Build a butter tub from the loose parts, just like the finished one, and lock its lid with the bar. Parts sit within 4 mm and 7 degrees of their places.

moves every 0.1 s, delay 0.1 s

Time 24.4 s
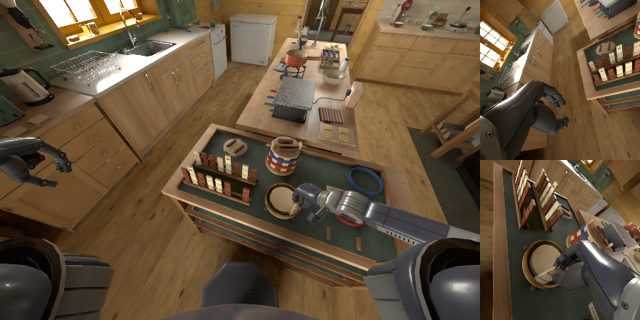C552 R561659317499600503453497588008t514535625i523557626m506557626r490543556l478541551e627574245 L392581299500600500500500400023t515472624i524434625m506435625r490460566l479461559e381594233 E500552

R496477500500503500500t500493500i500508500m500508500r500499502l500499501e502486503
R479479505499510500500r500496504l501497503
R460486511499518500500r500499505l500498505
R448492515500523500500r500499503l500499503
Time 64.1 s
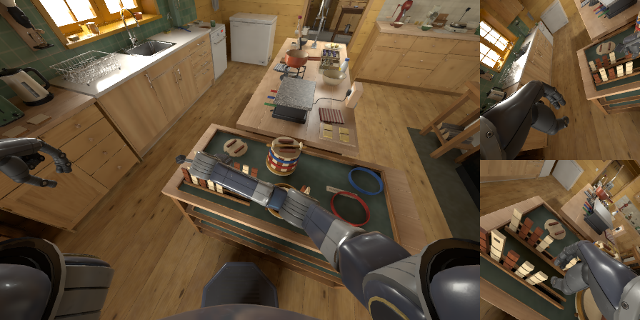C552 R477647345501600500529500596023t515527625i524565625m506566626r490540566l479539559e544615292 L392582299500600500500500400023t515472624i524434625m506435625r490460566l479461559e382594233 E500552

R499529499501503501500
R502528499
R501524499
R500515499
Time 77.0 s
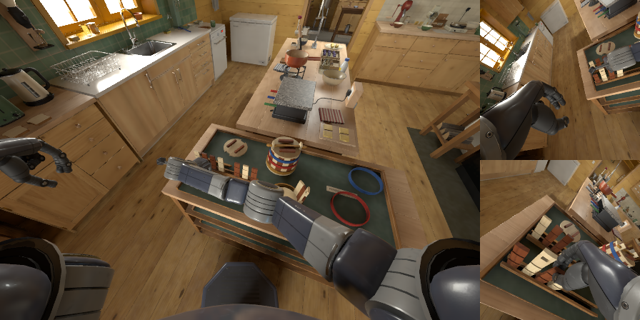C552 R454662353500600500534500594006t515535625i524557626m506557626r490540566l479539559e516601292 L392582299500600500500500400023t515472624i524434625m506435625r490460566l479461559e382594233 E500552

Rt501508497i499497499m500498498r500500499l500500499
Rt501514495i498497498m500497497r500500497l500500497
R501491498i499495498m500495497
R502478498i499494497r500500497
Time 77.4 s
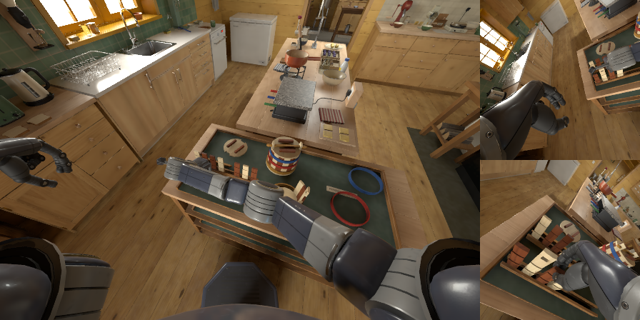C552 R454662352500600500534500594005t515537624i524557626m507557625r490540564l479539557e516601292 L392582299500600500500500400023t515472624i524434625m506435625r490460566l479461559e382594233 E500552

R502465499t501511497i499493498r500500497l501501498
R502458499l501501498
R501452499500494500500r500500497l501501498
R501448499500485500500i499494498r500500497l500500498e515491515
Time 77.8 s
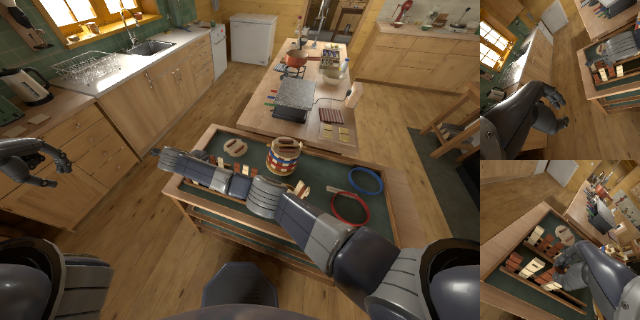C552 R454646352500600500533500594005t515537624i524556626m507557625r490540561l479540555e518600295 L392582299500600500500500400023t515472624i524434625m506435625r490460566l479461559e382594233 E500552

R509451498500476500500
R521459498500469499500r500501497l500500498
R538474498500465499500
R554487498500465500500
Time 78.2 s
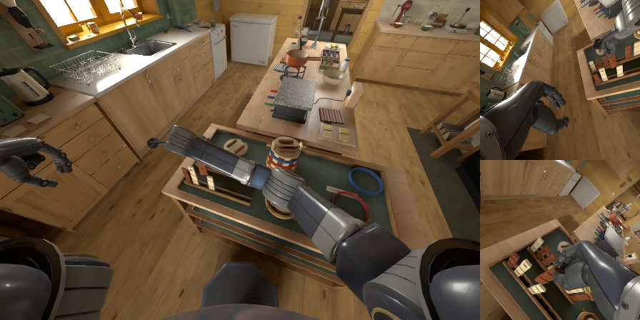C552 R460627352500600501495499600005t515537624i524556626m507557625r490541558l479540552e531599301 L392582299500600500500500400023t515472624i524434625m506435625r490460566l479461559e382594233 E500552

R563497497499465500500r499501499l500501499e571524492
R564499496499465500500e567519485
R563500496500465500500e558515480
R563500497500465500500r500502499e550510479
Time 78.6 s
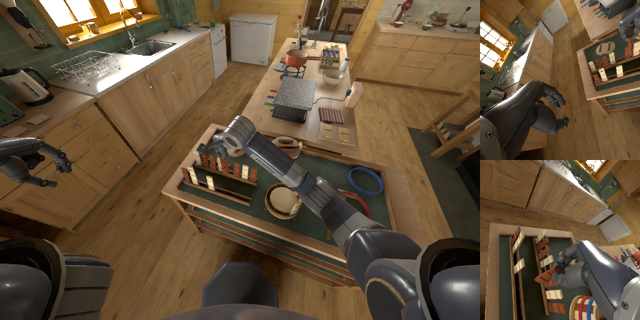C552 R486626351500600500446500584005t515537624i524556626m507557625r490542556l478541551e559609298 L392581299500600500500500400023t515472624i524434625m506435625r490460566l479461559e381594233 E500552

R563500498500465500500
R564499498500465500500
R565500498499464499500
R565500498499464499500
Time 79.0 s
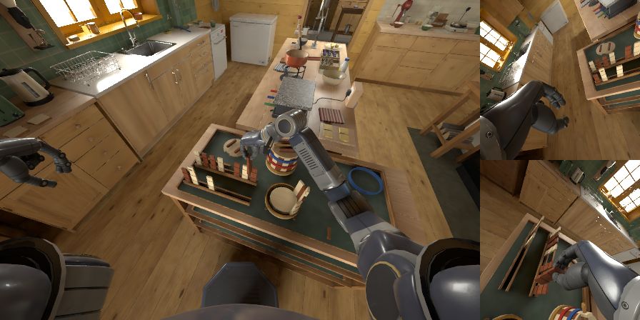C552 R513626351500600501411499546005t515537624i524556626m507557625r490543556l478541551e579612289 L392582299500600500500500400023t515472624i524434625m506435625r490460566l479461559e381594233 E500552

R565500498499465500500
R565500498500465500500
R564499497500465499500
R564499497499464499500e521466512
